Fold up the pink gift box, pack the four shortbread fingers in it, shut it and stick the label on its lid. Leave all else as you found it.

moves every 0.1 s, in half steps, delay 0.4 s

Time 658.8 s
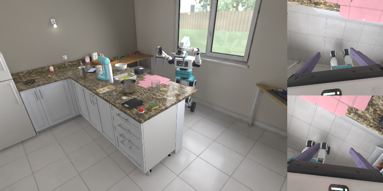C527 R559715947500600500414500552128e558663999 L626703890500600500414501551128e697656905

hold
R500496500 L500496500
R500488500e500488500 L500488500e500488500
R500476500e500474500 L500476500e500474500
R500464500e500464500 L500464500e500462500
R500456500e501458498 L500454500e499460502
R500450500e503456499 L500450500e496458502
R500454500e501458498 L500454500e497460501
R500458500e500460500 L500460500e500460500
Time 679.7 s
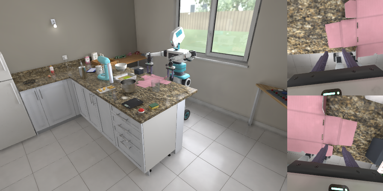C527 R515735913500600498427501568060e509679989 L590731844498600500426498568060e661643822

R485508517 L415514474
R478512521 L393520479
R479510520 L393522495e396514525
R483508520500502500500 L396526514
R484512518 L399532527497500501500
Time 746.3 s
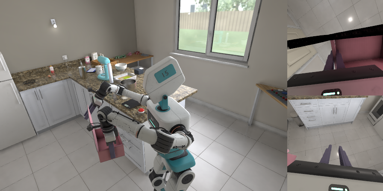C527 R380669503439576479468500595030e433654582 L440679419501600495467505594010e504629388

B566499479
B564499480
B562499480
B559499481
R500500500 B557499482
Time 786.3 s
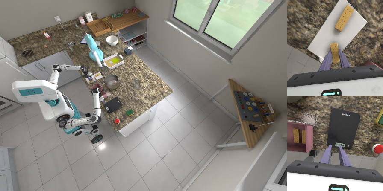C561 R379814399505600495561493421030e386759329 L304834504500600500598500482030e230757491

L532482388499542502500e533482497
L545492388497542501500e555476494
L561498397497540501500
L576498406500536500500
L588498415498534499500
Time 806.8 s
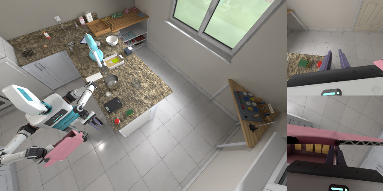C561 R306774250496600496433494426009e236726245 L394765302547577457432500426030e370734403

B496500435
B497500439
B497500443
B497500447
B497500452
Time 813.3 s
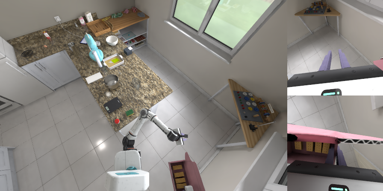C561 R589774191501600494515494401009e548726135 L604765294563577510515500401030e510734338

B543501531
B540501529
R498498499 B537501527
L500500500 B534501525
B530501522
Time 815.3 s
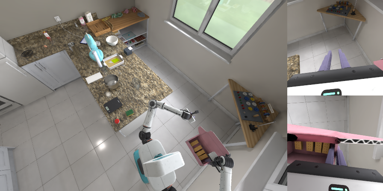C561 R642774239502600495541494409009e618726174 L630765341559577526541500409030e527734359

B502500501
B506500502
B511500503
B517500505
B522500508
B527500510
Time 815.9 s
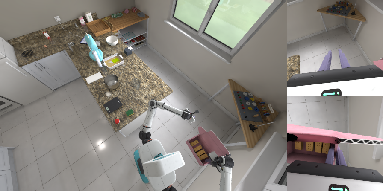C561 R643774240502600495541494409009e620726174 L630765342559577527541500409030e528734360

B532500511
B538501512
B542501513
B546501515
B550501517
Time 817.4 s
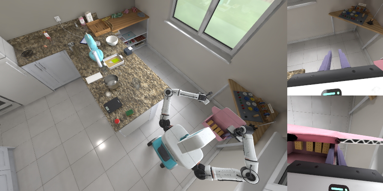C561 R705774297503600495556494417009e693726228 L675765395553577536556500417030e571734395

B574502524
B574502525
B573501525
B572501524
B571501523
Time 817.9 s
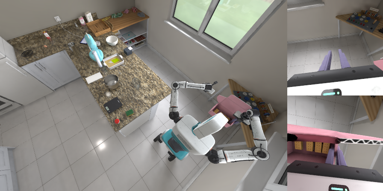C561 R735774332504600496563494423009e729726262 L695765427550577541563500423030e592734417

B570502523
B567502523
B565501522
B562501520
B559501519
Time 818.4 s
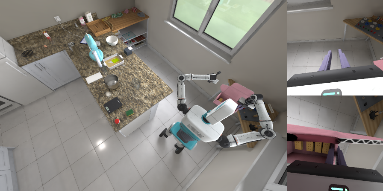C561 R760774369504600496570494429009e761726299 L712765460546577545570500429030e610734441

B556501519
L498500499 B552501518
L501500498 B548501516
B543500514
B539500513
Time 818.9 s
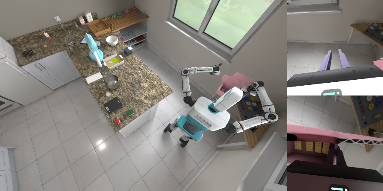C561 R779774402504600496576494435009e785726332 L724765490542577549576500435030e624734462

B534500511
B530501510
B525501508
B519500506
B514500505
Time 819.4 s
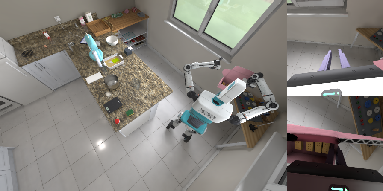C561 R791774426504600496579494439009e800726356 L731765510539577551579500439030e632734477

B508500503
B504500501
B504500503
B510500509
B518500515
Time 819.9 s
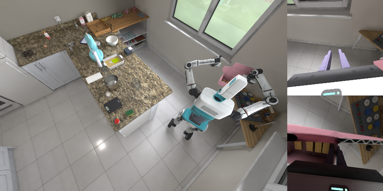C561 R795774436504600497580494441009e806726367 L734765519538577552580500440030e636734484

B526500521
L500502504 B532501527
B539501533
L497500501 B545501538
R500500504 B550502542
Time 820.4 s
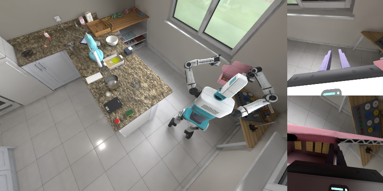C561 R796774446505600497583494444009e810726377 L732765526536577553583500444030e635734487

B555503546
B560503550
B563503554
R499500502 L499502502 B566503557
B569504558
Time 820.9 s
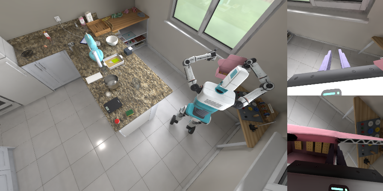C561 R798774482505600498590495457009e821726417 L721765552528577558590500457030e632734499

B571504559
B571504560
B571504561
B570504560
B569504558
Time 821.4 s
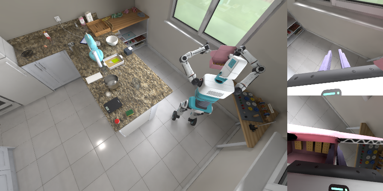C561 R790774534505600499597494477009e827726476 L700765586515577563597500477030e624734515

B567504556
B564503554
B560503551
B555502547
B550502543
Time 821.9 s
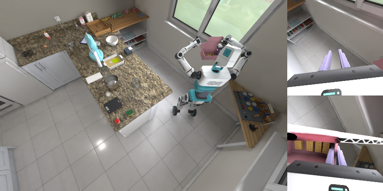C561 R770774586506600500600494500009e819726537 L671765616500577564600500499030e612734530

B545502539
L501498498 B540501534
B533501528
L503498499 B526500522
R502498496 B519500516
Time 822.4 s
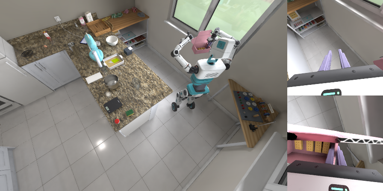C561 R746774621506600501598494517009e804726582 L644765634489577563599500517030e601734539

L503498499 B512500510
hold
R501496498
R502496496
hold
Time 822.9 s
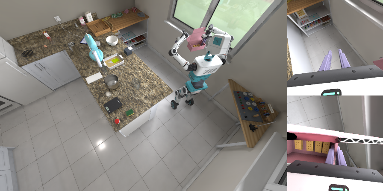C561 R734774636506600501597494525009e795726601 L631765641484577562597500525030e596734542

hold
hold
hold
hold
B503500502
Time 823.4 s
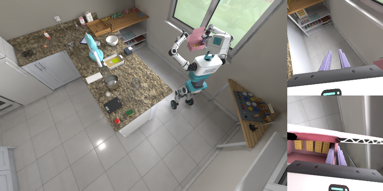C561 R735774635505600501597494525009e795726601 L631765641484577562597500525030e596734543

B509500506
B516500510
B522500514
B528501518
B534501522
B539501525
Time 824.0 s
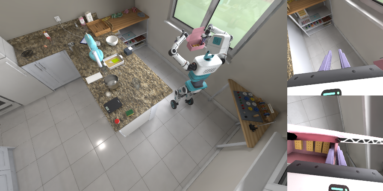C561 R732774639505600502596494526009e793726605 L629765642483577562597500526030e595734544

L497502501 B544501529
B550501532
B554502535
B558502537
B562502540
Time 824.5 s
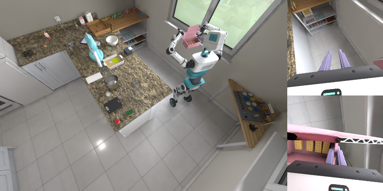C561 R715774658505600502594494535009e779726630 L612765652478577560594500535030e587734551

B565502542
R497500501 B567503544
B569503545
B571503546
B573503546
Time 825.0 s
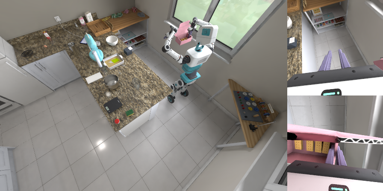C561 R680774690505600503587494549009e751726668 L579765668468577556587500549030e573734563

B573503547
B572503547
L499500497 B571503546
B570503545
B569503545
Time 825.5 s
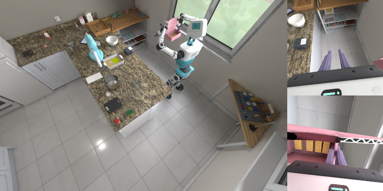C561 R641774715504600503578494562009e710726709 L545765677460577550578500562030e554734573

B566503543
B563503541
B560502538
B556502536
B552501534
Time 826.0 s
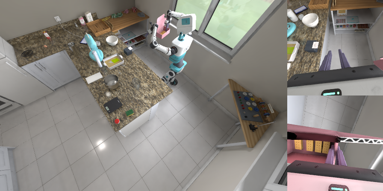C561 R595774735504600504566494575009e664726740 L507765681452577542566500575030e533734580

B547501531
B541501527
L502498501 B536501523
B531501519
B525500516
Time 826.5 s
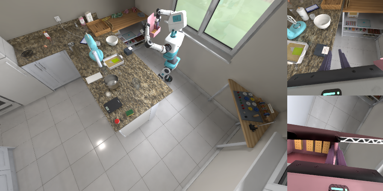C561 R557774745503600505555494583009e625726759 L477765679447577535555500583030e517734583

R502498501 L502500501 B518500512
B512500508
hold
B501500504
B500500509
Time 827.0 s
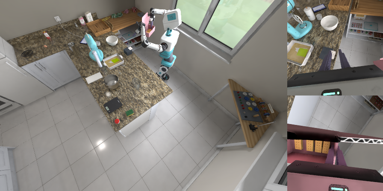C561 R536774748503600505549494587009e604726767 L461765677444577532550500587030e508734584

R501498498 B500500518
B500500527
R499498497 L499500497 B500500535
R499498497 B501500542
B501500550
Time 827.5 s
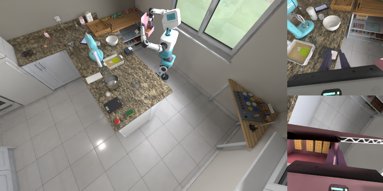C561 R533774746503600505546494588009e599726767 L460765673443577530547500589030e509734581

L499500497 B500500556
B500500562
R502498496 B500500567
B500500572
B500500576
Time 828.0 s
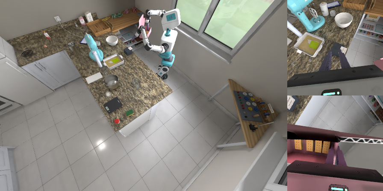C561 R517774731502600505531494595009e579726763 L458765646439577520531500595030e523734564

L501500498 B500500579
B500500581
R498498499 B500500581
B500500581
B500500581
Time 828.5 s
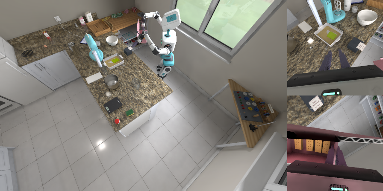C561 R500774701500600506503494600009e550726750 L466765604436577502504500600030e550735543

B500500580
B500500577
B500500573
B500500568
B500500563
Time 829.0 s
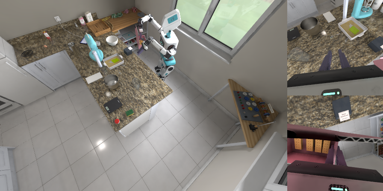C561 R490774664499600506473494596009e523726726 L488765561438577482473500596030e587735529

L499500502 B500500558
B500500552
R501500503 B500500545
B500500537
L499500502 B500500528
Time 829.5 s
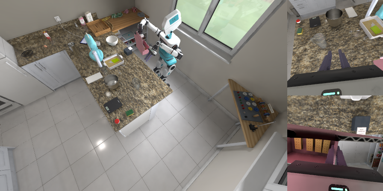C561 R491774633497600505449494586009e507726701 L515765533445577467449500586030e619735527

B500500520
R499498502 B500500512
L497500501
hold
hold
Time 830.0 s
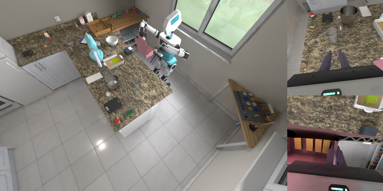C561 R494774618497600505439494579009e502726687 L531765521449577461439500579030e635735529

hold
hold
R492538462 L498520495499530497500
R483576422 L496540489499558493500
R480594402 L498552481500568491500
R480594407 L497550483499570493500
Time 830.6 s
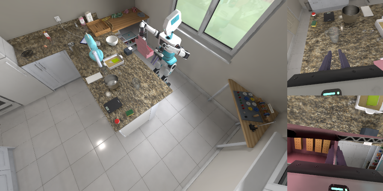C561 R495774617496600504438494578009e502726687 L532765521450577460438500578030e636734529

R482600424e499542430 L498546490499570493500e509540487
R485608436 L500546491497568492500e489530490
R491618455 L499548493497568492500e475528492
R495624475 L497550496497570492500e456526494
R497624492 L495548502497570492500e440522499
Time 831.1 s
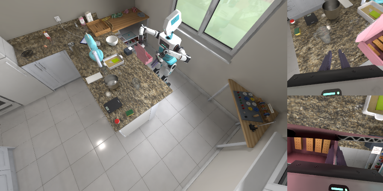C561 R490795597497600505438494578009e500737666 L531776518441580490487503599030e642748523

R499616497 L493548505497570492500e426518505
R500582500 L490548506497570492500e408512514
R500544500 L490544506499564493500
R499518502 L496526504497540496500
hold
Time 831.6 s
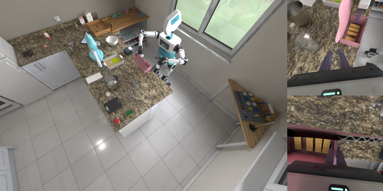C561 R488828589496600505438494578009e497751660 L531789517453585525550502586030e628754522

L502500496
hold
hold
L499500497500500500500
R500502500504500502530 L501500498500500500510
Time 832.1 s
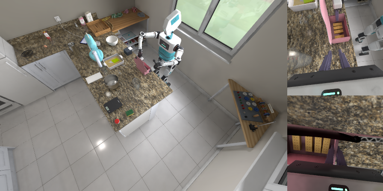C561 R488837589498600503438496578010e496754660 L529797518469587539579500561030e615756525

L500500500
hold
hold
hold
hold
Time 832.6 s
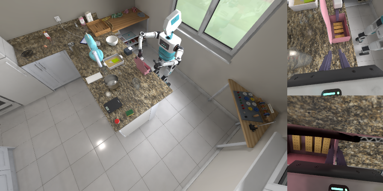C561 R488837589498600503438496578011e496754660 L529797518469587539579500562030e615756525

hold
hold
R500480500 L479500510
R500442500 L444500527
R498406504500506500500 L437502531
R498380508500514496500 L466502519
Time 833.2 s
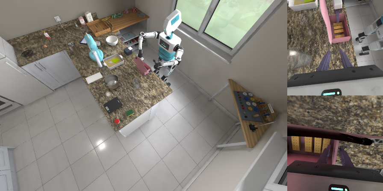C561 R489837589497600504438495578040e497754659 L529797518469587539579500562040e615756525

R498386517497532487500
R496414530496558478500 L502498496
R489444539495576470500e486486554
R485460539493582470500
R479466532493584470500
